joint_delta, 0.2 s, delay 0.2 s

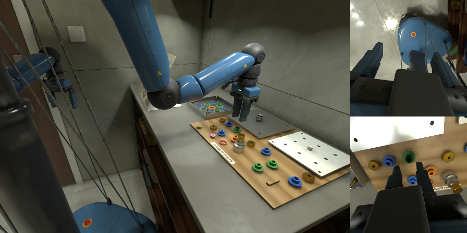R joints 50 11 103 0 -114 -1, 345 -530 80, 0 0 -100, -75 -66 0, 30. L joints 15 -30 135 0 -105 -1, 243 260 46, 0 0 -100, 25 -97 0, 94. Torso joints 743. Base. Camera -293 -485 377, 84 29 -46, 33 -94 1

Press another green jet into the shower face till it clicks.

R500492468499540500500 B500500500
